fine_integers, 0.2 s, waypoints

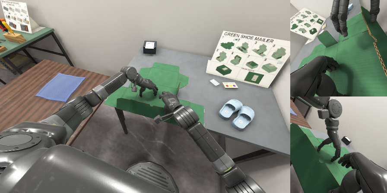R 442 61 81, 28 18 -94, 79 52 33, 78, tips 14 3 125, 21 96 125, 4 96 125, -12 97 122, -28 98 106. L 534 184 17, 2 -1 -100, -49 87 -2, 79, tips 16 0 124, 21 -95 125, 4 -94 125, -12 -95 122, -27 -95 107. Base. Head 20 51. Camera 68 27 625, 58 22 -79, 35 -94 -1
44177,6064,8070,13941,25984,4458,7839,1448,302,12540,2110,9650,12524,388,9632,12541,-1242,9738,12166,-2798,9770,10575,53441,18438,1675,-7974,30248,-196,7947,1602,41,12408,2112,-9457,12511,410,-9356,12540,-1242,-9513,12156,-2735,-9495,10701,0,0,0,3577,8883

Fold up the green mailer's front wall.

40570,6377,7843,12619,26985,4211,7364,1435,783,12572,2088,9658,12543,390,9673,12505,-1244,9724,12167,-2793,9713,10547,53049,18540,-136,-7918,30432,96,8514,1251,-150,12421,2118,-9408,12512,335,-10798,12622,-1239,-9482,12154,-2761,-9591,10674,8,-3,-3,3602,8863
